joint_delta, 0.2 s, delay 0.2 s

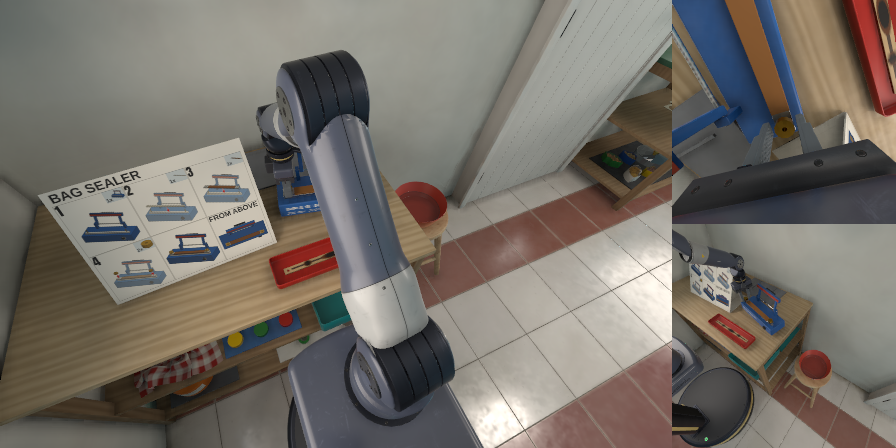R joints -4 50 71 0 59 -73, 595 41 97, 1 0 -100, -98 22 -1, 35. Torso joints 488. Base. Head -22 54. Camera 9 127 724, 54 -22 -81, -37 -93 0

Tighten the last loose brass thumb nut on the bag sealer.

R499501498498504002500 B500500500
